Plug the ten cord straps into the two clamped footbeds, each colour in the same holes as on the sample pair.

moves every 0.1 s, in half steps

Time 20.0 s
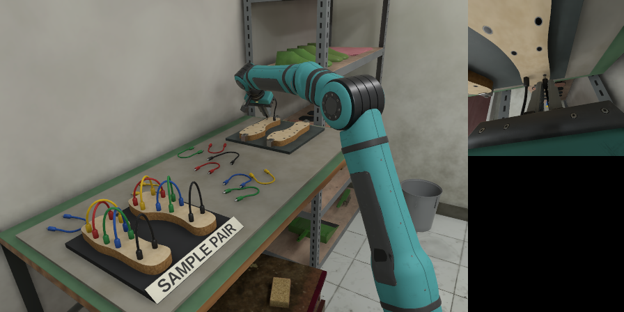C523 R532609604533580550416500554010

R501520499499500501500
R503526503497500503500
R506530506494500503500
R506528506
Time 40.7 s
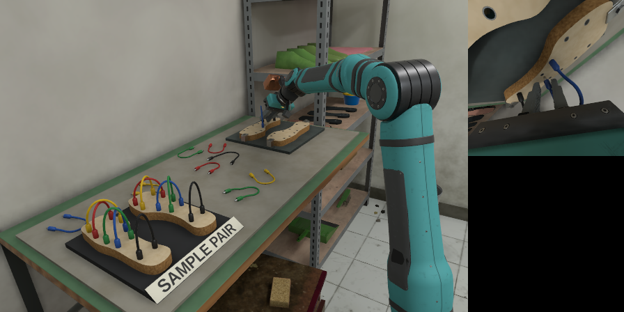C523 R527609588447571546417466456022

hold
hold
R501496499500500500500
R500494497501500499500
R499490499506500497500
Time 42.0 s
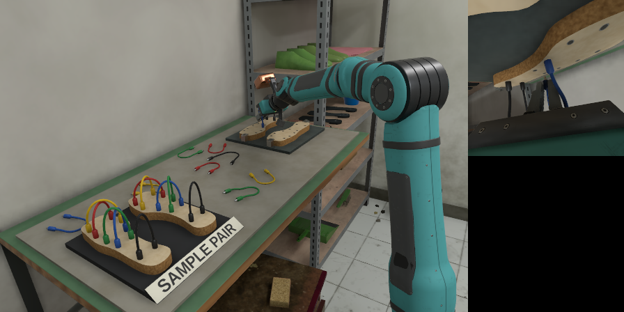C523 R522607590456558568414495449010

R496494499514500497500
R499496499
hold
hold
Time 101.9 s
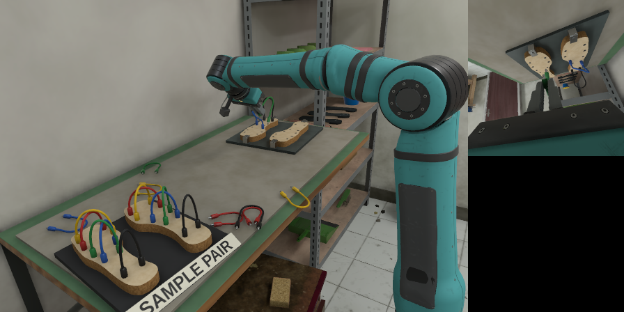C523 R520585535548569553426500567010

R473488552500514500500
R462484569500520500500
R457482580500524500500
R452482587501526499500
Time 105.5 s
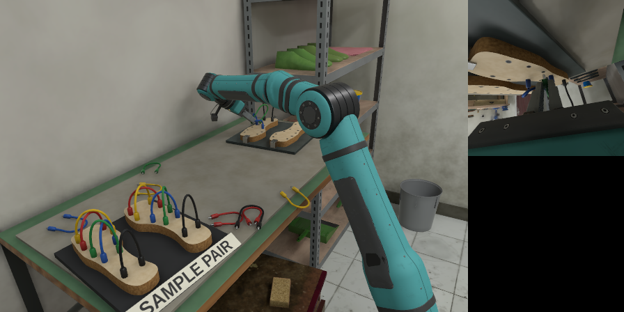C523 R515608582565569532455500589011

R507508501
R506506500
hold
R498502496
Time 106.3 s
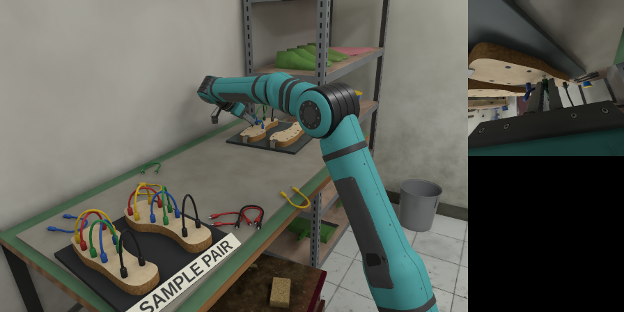C523 R515609581565569532455500589011

R491500492
hold
R498502496
R501502499
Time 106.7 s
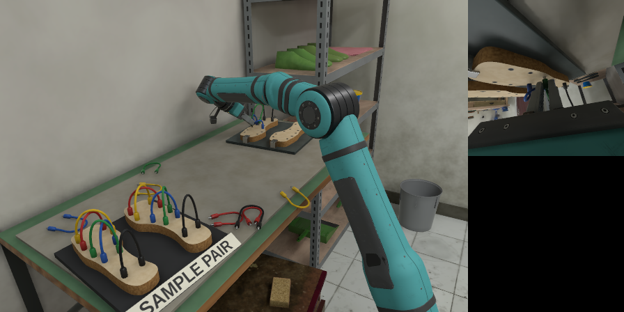C523 R514609581564569533455500589011

R504502498
hold
hold
R501502499499500501490
hold
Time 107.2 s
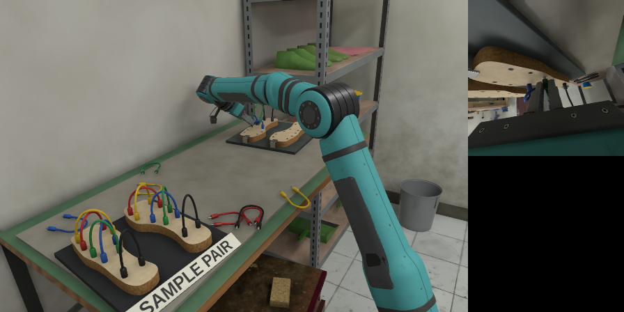C523 R514609581564570532455500589011

R501508499
R503516500499500501500
R506522500499500504500
R507528501496502507500
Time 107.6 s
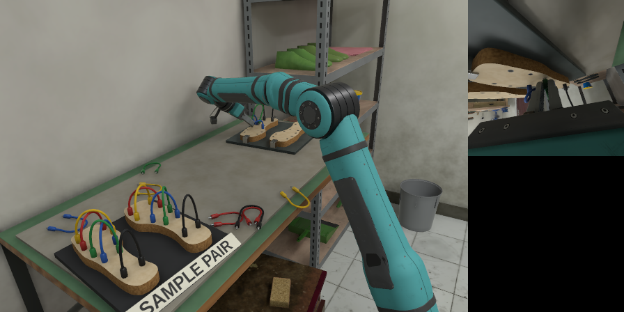C523 R514610581563570533455499589010

R507528501
R507528501
R507524501497500503500
R506522500
R503514500497500500500
R501506499500500497500
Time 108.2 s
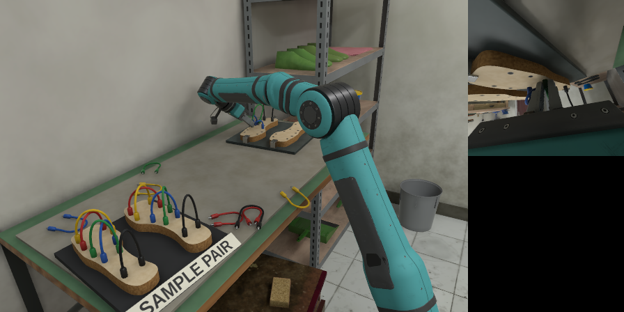C523 R514611581563571532455499590010

R501504499500500497500
hold
hold
R503500497
R503496497500500500500
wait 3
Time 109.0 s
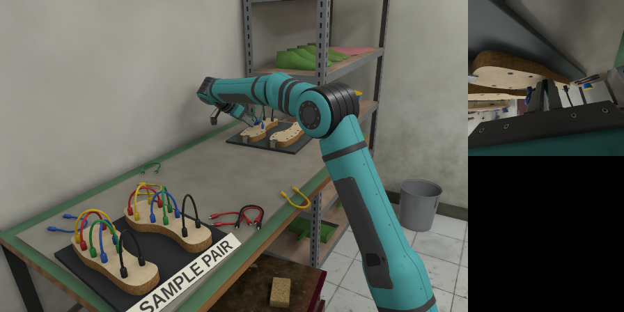C523 R514611581564570532455500590010

R500496497500500500512
hold
hold
hold
R500494494
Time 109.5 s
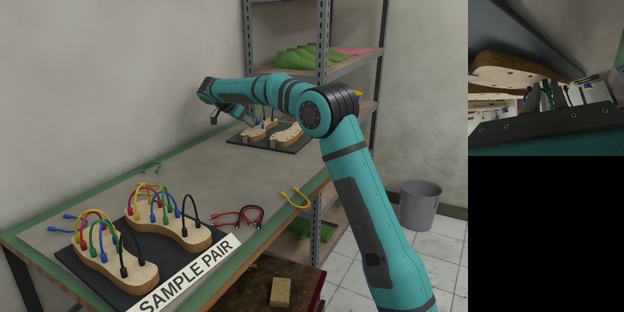C523 R514611581564570532455500590022

R494488492500498500500
R488480486500494500500
R481470479500488500500
R481458471500478503500
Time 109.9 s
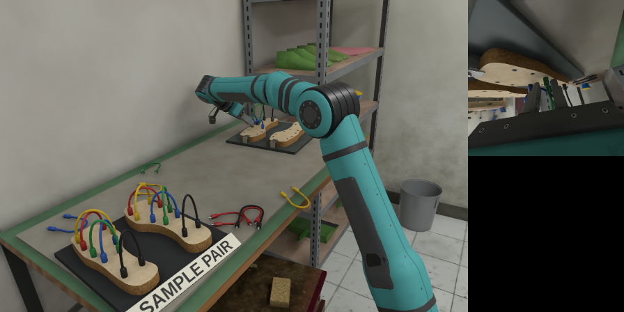C523 R512609579563570534452500588022

R482448464500466503500
R486440459500452503500
R491440458499440501500
R502444460497434503500
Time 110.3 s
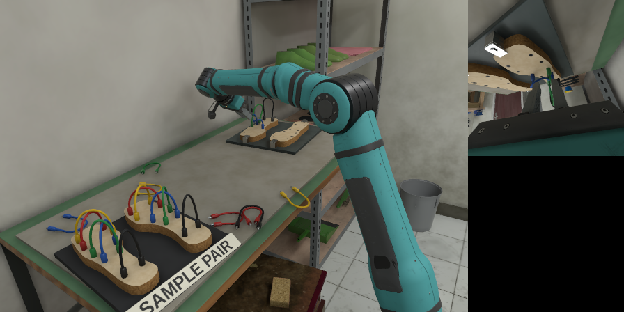C523 R510600573551571548432500573022

R513454466497430503500
R522466474497428503500
R531476482499426501500
R535484486499426501500
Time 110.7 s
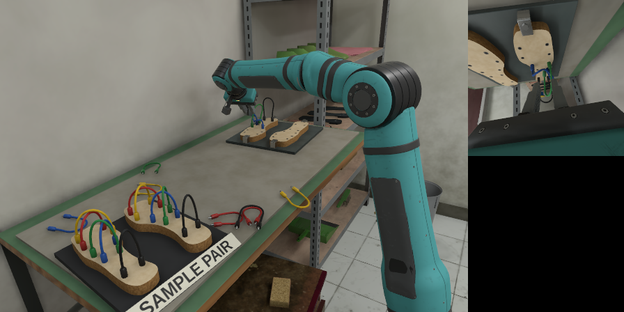C523 R513593569526573564407501538022

R539488488499426501500
R539490488497428503500
R541490489499428501500
R539492493499430501500
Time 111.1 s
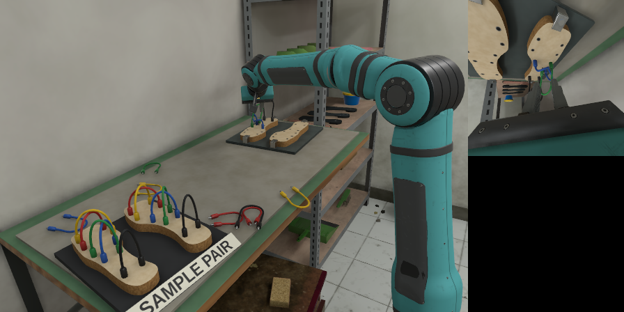C523 R519592567496574567400500494022

R537496502499432501500
R534502511499434501500
R534508522500436500500
R535512530500436500500
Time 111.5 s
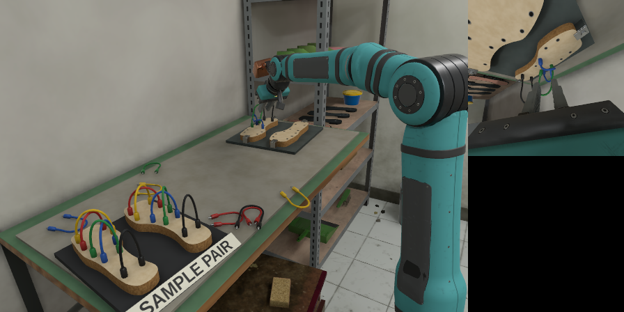C523 R526593569470574560410500455022

R535514536500436500500
R535516539500434500500
R530514535500440500500
R526510528501450501500
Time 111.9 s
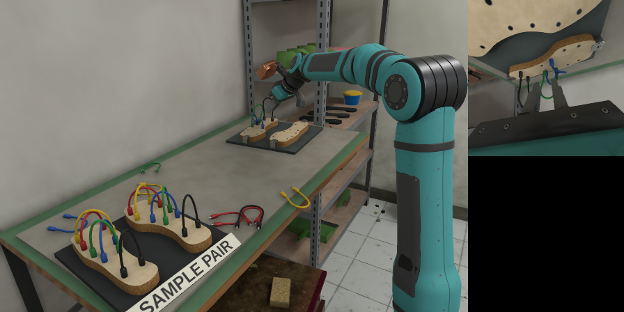C523 R532596575450575544434500425022

R517504517501466501500
R510502507500480500500
R504498501
hold
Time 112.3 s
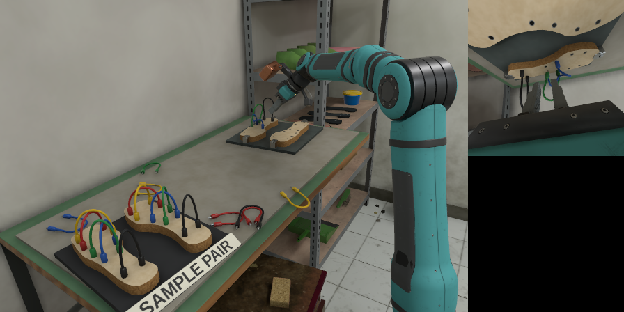C523 R534597578444574536446500416022

hold
hold
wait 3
R496502502496498504500
R487508507492498509500
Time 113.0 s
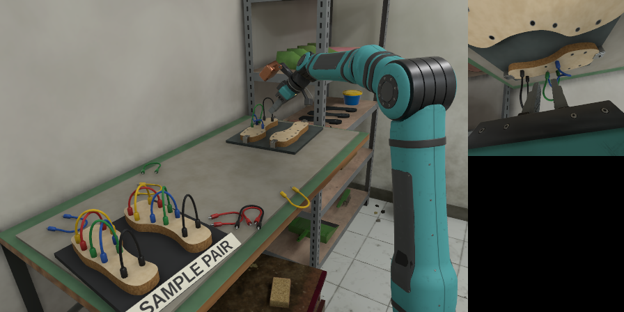C523 R534597578443574535447499415022

R476520516485496516500
R468526522481496520500
R464528526481496523500
R462528525482498522500
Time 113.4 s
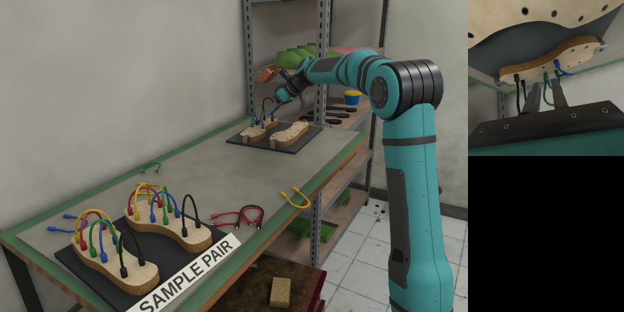C523 R529601582435571527449485415022

R465528519486498517500
R468524513
R473520508
R477516503499500501500
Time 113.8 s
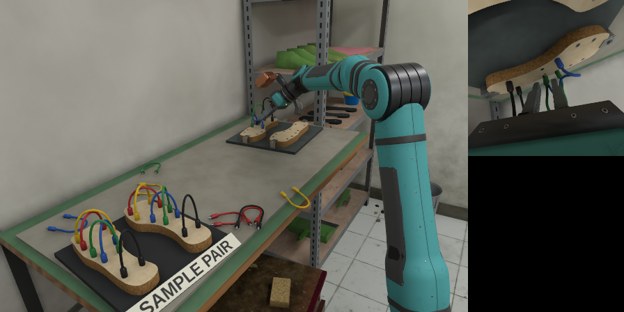C523 R523607586429567522451476416022

R486508500
R492504500
hold
hold
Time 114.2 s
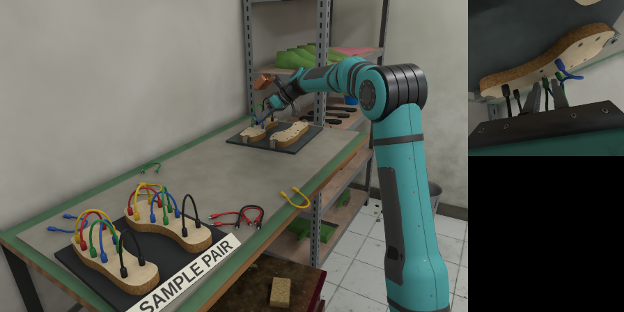C523 R521608586429567522451476416022

hold
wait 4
R500496497501500501478
hold
hold
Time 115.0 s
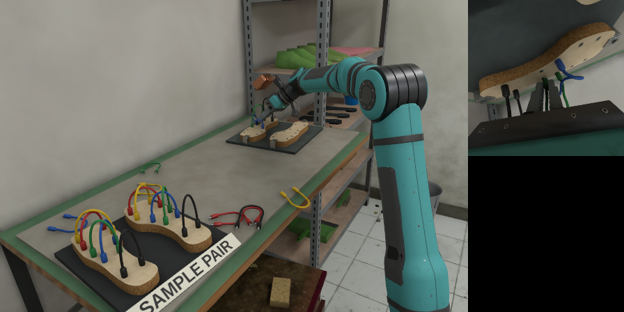C523 R521608586429567522451476416011

hold
R503494497500500497500
R504490496501500496500
R507488493505500489500
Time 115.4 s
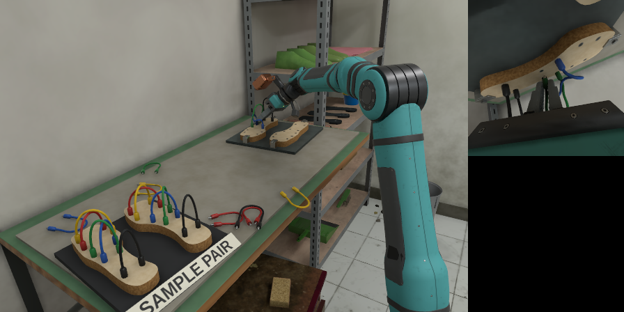C523 R521608586430568522451476416010

R511488488511500477500
R515488484513500469500
R517488483515500464500
R517492485513500469500
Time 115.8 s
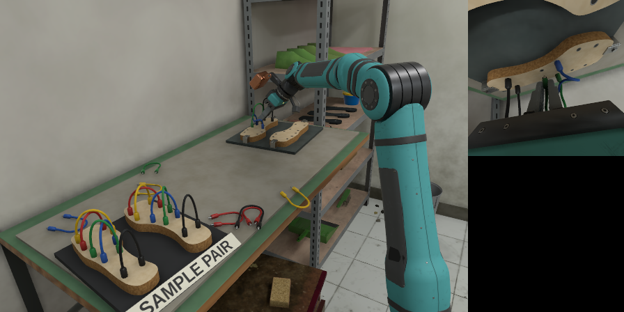C523 R523606584441576527449490415010

R513494490511500477500
R507496493507500487500
hold
hold
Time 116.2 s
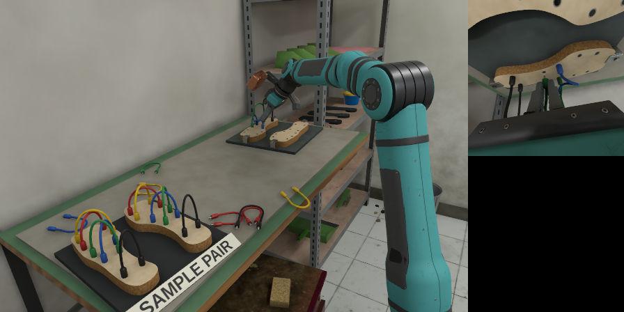C523 R525606583449581530448500414010

hold
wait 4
R501502496
R501506496
R500510497
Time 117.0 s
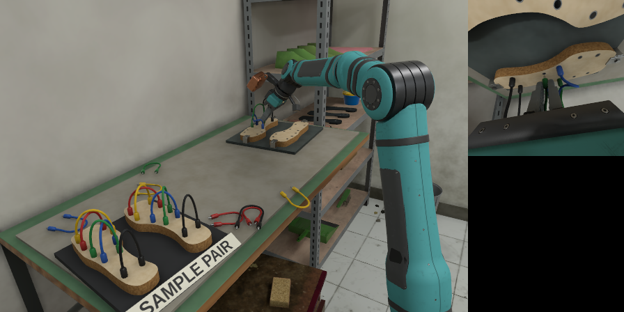C523 R525607583449581530448500414010

R500510497
R499516499500500497500
R499520499
R496524499498500496500
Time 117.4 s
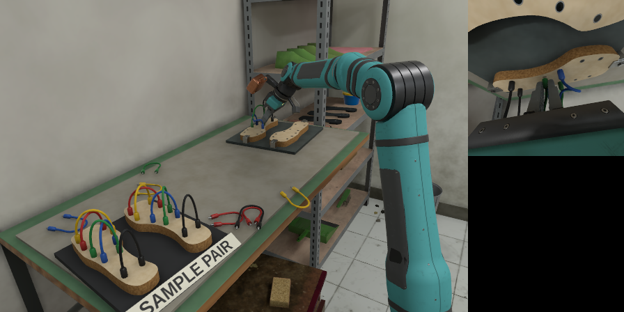C523 R525609583450581531448500415010

R494528500
R494530500
R494530500497500497500
hold
R496524502
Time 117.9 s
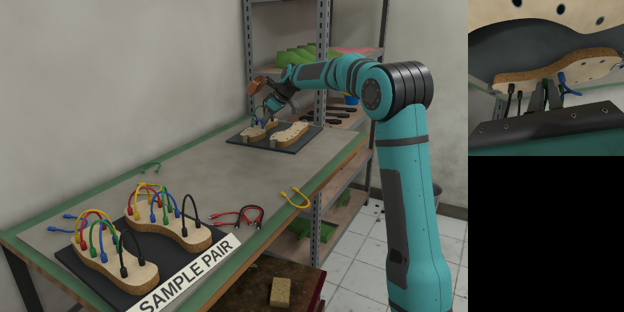C523 R525611583451582530448500415010

R497514500499500499500
R499506499500500500500
R500504497
hold
hold
R500498497
R500494497500500500500
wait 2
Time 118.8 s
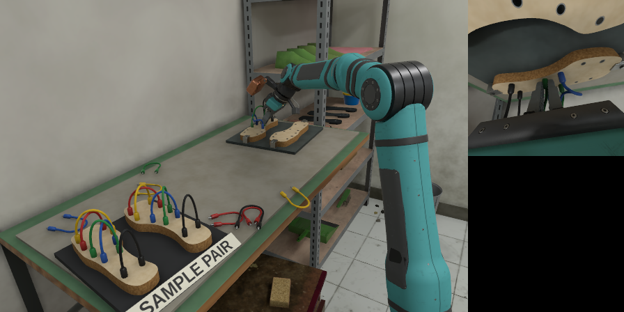C523 R525611583451582530448500415010

hold
R500494497501500501512
hold
hold
hold
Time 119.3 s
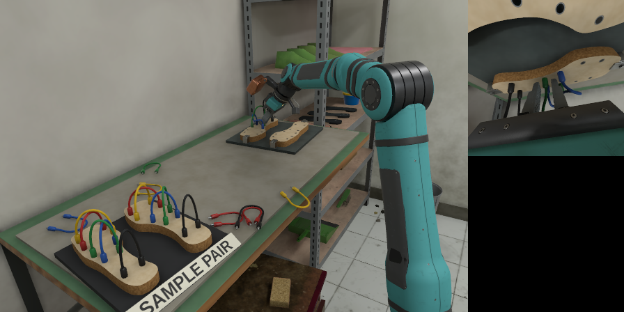C523 R525610583450581531448500415022

R504494496
R510486493
R517472488
R525460482500502500500
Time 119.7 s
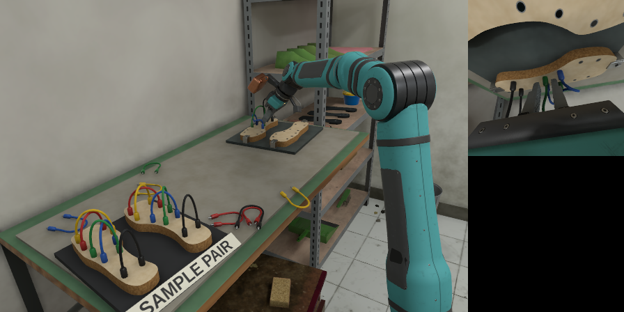C523 R526608582450581531448500415022

R530456471498506496500
R532460455496514493500
R527474434493528490500
R518492415488542486500
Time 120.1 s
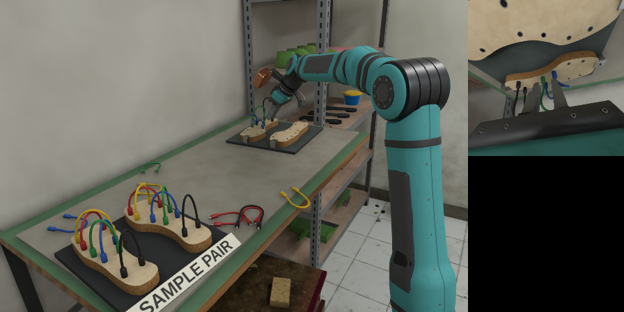C523 R531602574457584533439500421022

R503502395485552483500
R487508383483558481500
R476506375480562481500
R470504372477562484500
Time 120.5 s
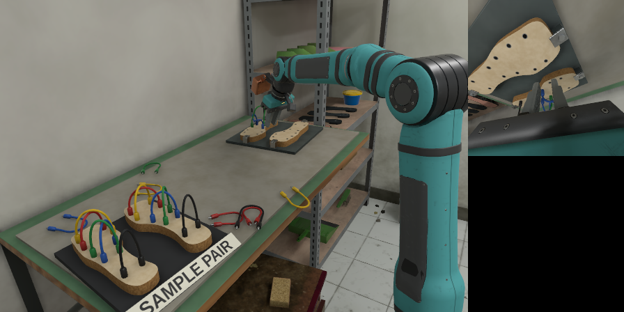C523 R529604554478592534415500447022

R467502369474562486500
R463502368474562489500
R462502366473564491500
R459500367473564494500
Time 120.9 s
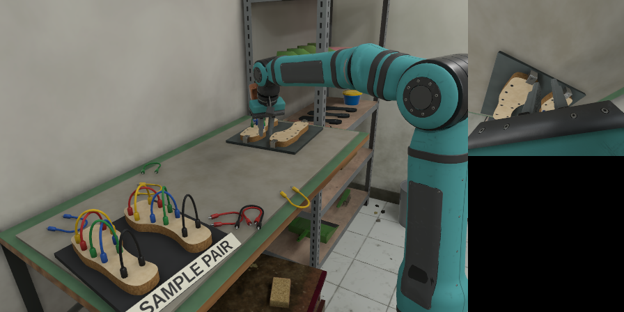C523 R522605531495597524402500482022

R457500365470562496500
R456500364470562499500
R456500364470562502500
R454500362472562506500
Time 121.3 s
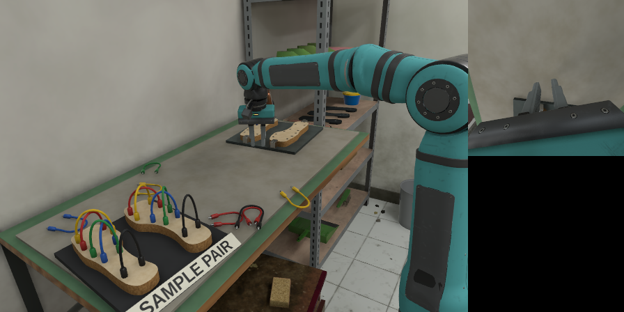C523 R514606508502600508402500520022

R453500364472562509500
R450500364472562512500
R449500365472562515500
R447500367473562516500
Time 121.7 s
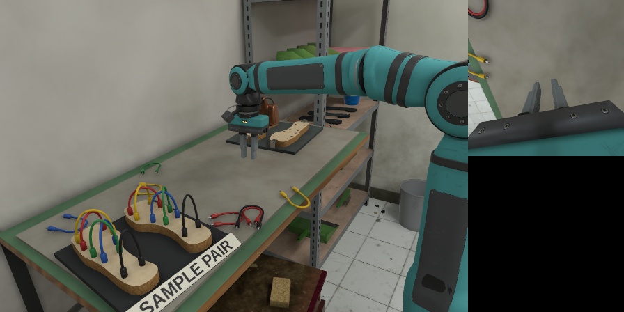C523 R505606485495600493416500555022

R447498367476562519500
R446498368476562522500
R446498368479558522500
R446496371484552523500
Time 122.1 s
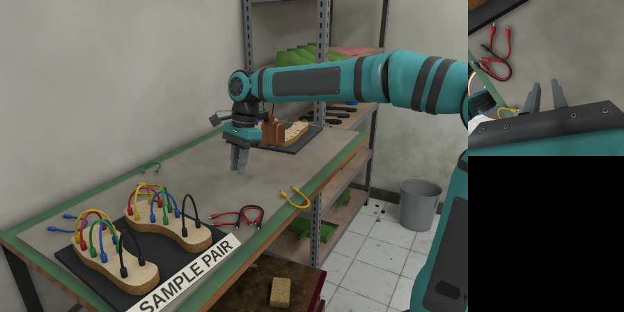C523 R496606462480597486442500581022

R445498373488542519500
R448498375492530514500
R451502384493518510500
R457506398
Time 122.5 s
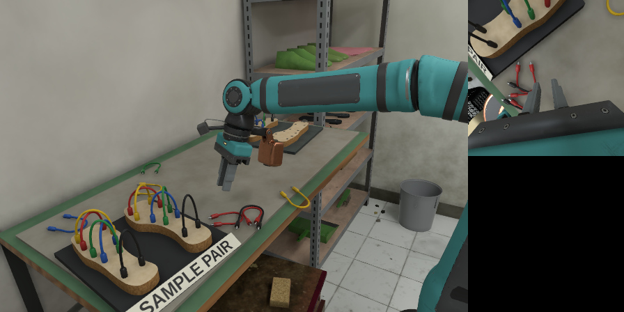C523 R487607441470594486457500590022

R467512419
R478514445
R488514469
hold
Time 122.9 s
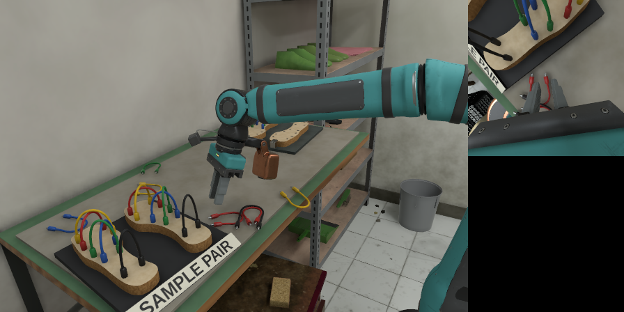C523 R483610432469594486458500591022

R498502496
hold
hold
R501498499
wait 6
R501498501
hold
hold
hold
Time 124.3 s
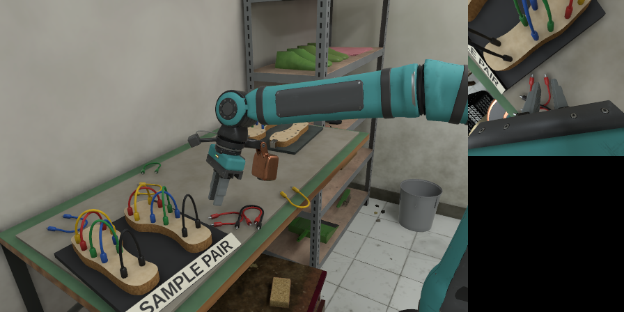C523 R483610432469594485457500591022

R503510500
R503522500
R503538500
R501548499
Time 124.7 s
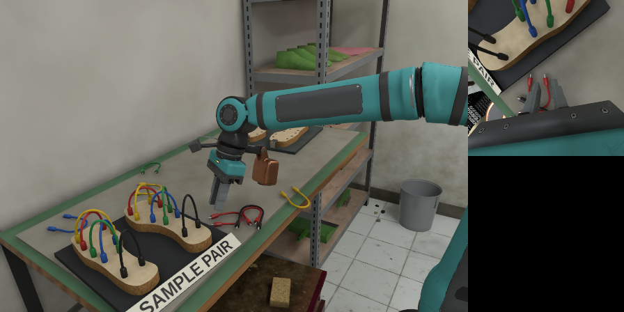C523 R483615432469594485458500591022

R501546499
R501534499
R503520500
hold
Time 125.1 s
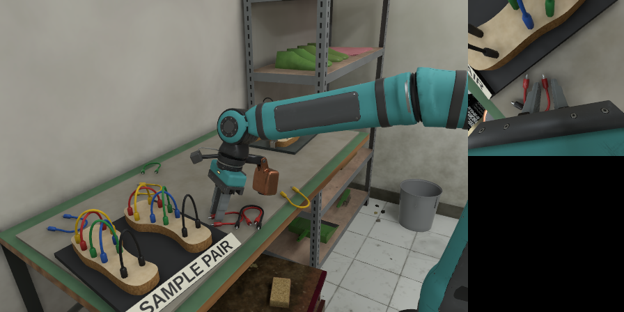C523 R483620432469594485458500591022

hold
R501502499500500500478
hold
hold
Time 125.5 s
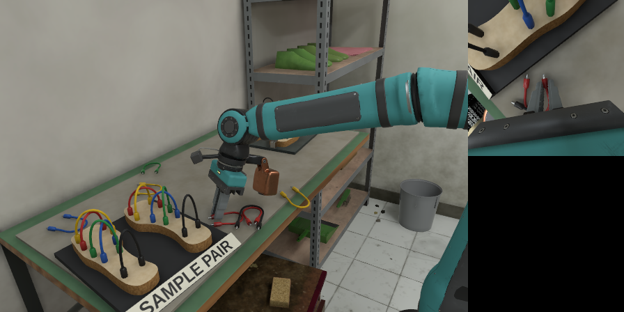C523 R483620432469594485457500591010

hold
R499502501
R494502506
R489502512
R479500522
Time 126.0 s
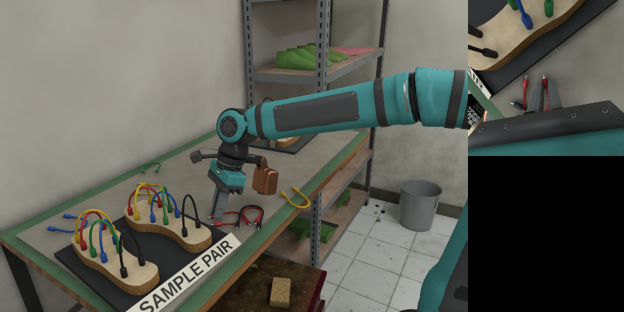C523 R482620433469594485457500590010

R471498528
R470492529503500497500
R478484523503500494500
R496464510507498490500
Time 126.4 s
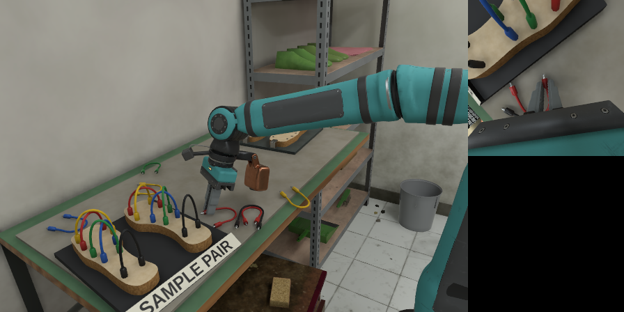C523 R477620438471595486457500590010

R517448494509498481500
R538434489514498474500
R548434499515498470500
R546444530515498470500
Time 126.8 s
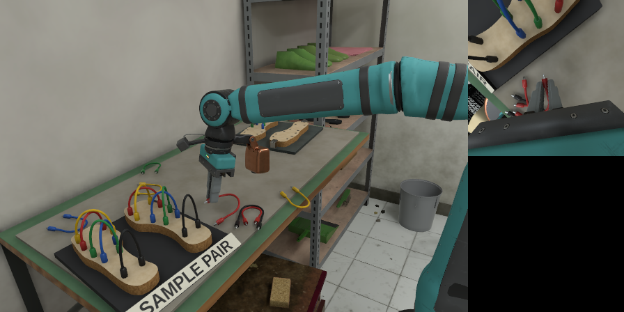C523 R482610437484598492456500590010

R541460564514498471500
R533478598514498474500
R528486621512498476500
R526492632512498476500
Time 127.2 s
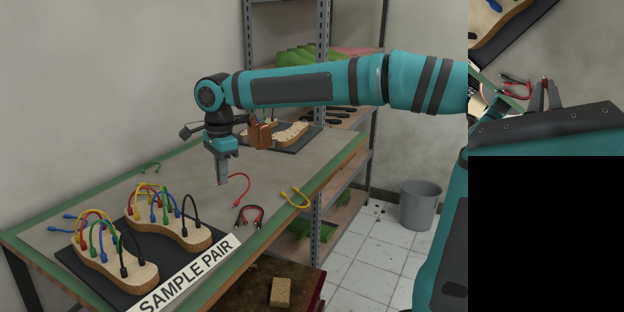C523 R488605451499600500455500589010

R524492637512498476500
R526494638514498477500
R524494639514498477500
R524492639514498477500
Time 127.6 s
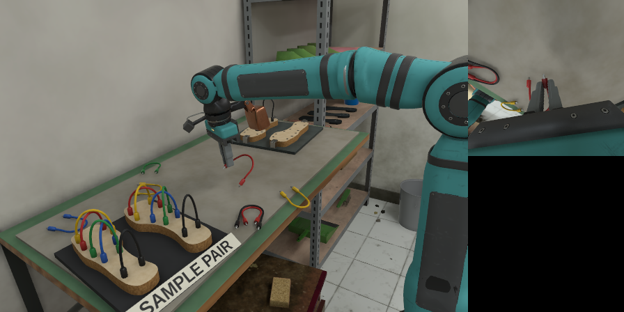C523 R492604475513599507454500589010

R523492638514498477500
R524492637514498477500
R524494637514498477500
R523492638514498477500
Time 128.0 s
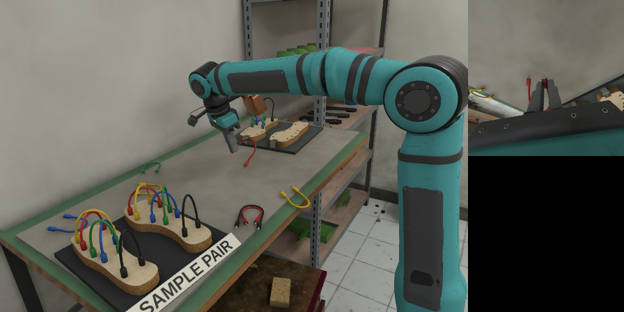C523 R496602499527595514453500588010

R523492638514498477500
R523492638514498477500
R524492637514498477500
R523490638514498477500
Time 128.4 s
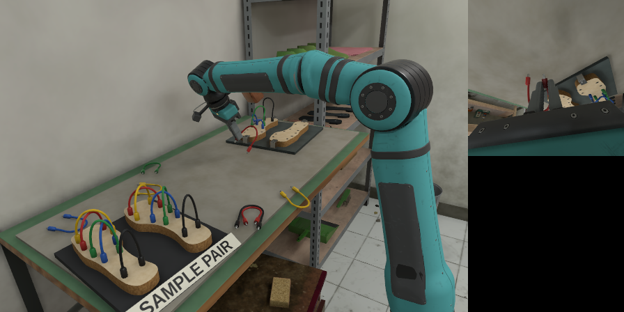C523 R500601523539590521452500588010

R523490638515498478500
R523490638515498478500
R524490637514498477500
R523492635514498477500
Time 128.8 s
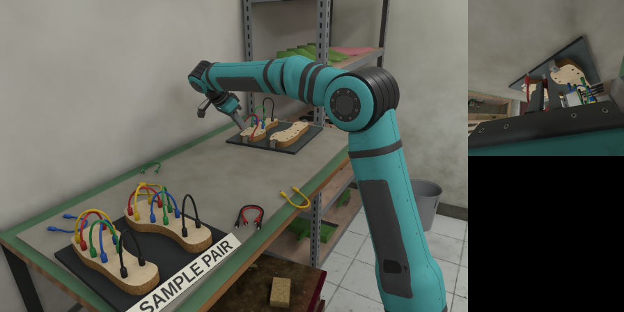C523 R504599547550582528451500587010

R523494632514498477500
R521500617514496480500
R519504599512498481500
R514510569510498487500
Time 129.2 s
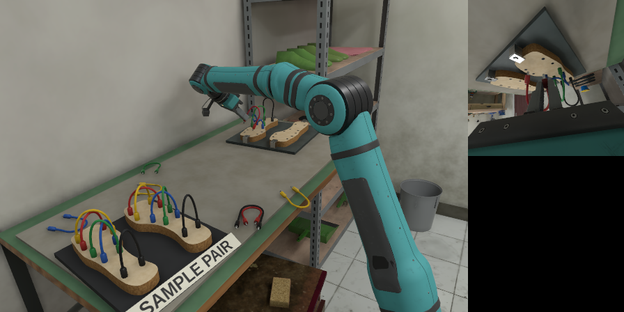C523 R508599568559573534450500587010

R509514542505498491500
R506512520
hold
R503502500501500499500
